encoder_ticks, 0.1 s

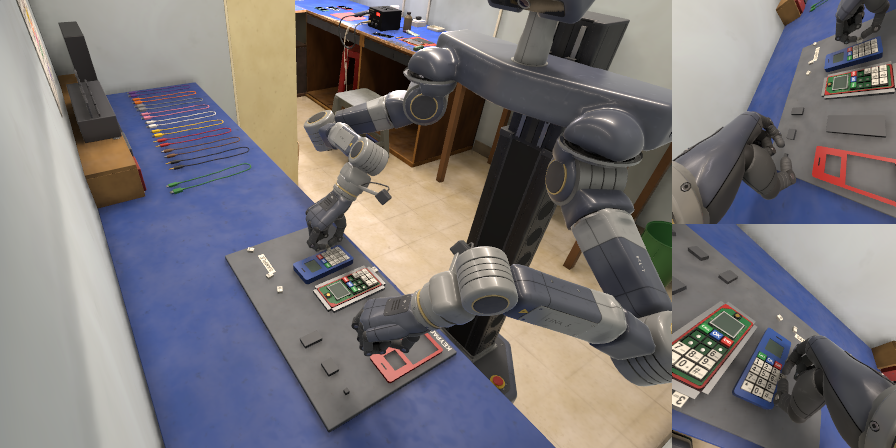R joints 48 63 -94 124 29 -91 72, 418 -119 37, 0 0 -100, 100 -1 0, 1, tips 17 35 106, 19 56 108, 7 44 66, -10 41 58, -21 40 53. L joints 58 68 -69 96 81 -77 -19, 505 203 104, 0 0 -100, -65 76 0, 7, tips 18 -31 106, 18 -63 107, 7 -43 74, -10 -40 66, -22 -39 60. Torso joints 471. Base. Camera 805 496 673, -44 -66 -61, -85 53 4
2591,2761,975,3463,2381,1015,2863,1,17,35,106,19,56,108,7,44,66,-10,41,58,-21,40,53,2706,2825,1265,3142,2969,1175,1834,7,18,-31,106,18,-63,107,7,-43,74,-10,-40,66,-22,-39,60,471,0,0,2048

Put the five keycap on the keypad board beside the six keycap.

2467,2747,1000,3437,2360,956,2930,0,18,40,104,20,52,105,7,44,65,-10,42,57,-21,40,52,2706,2825,1265,3142,2970,1174,1834,7,18,-31,107,18,-63,107,7,-43,74,-10,-40,66,-21,-39,59,471,0,0,2048
